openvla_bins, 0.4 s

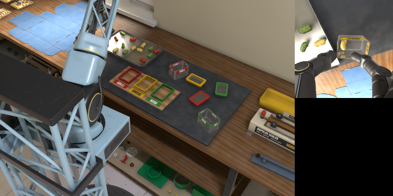R -240 -295 1737, -2 72 69, -88 32 -36, 32, tips 0 -29 176, 30 123 158, 0 26 178, -30 123 158. Base. Camera 1119, 0 -71 -70

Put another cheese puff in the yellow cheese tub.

155 111 134 129 189 186 55 128 128 128 128 128 128 128 128 128 128 128 128 128 128 128
